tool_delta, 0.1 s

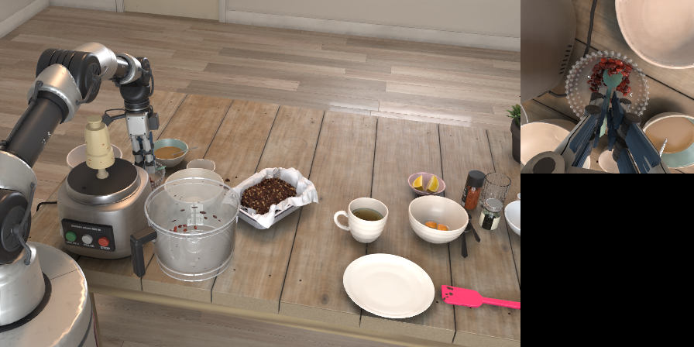R -278 900 1355, 7 99 -12, -2 12 99, 9. Camera 1731, 2 56 83, 100 -3 0

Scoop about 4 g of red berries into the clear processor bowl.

R496498497499512500491
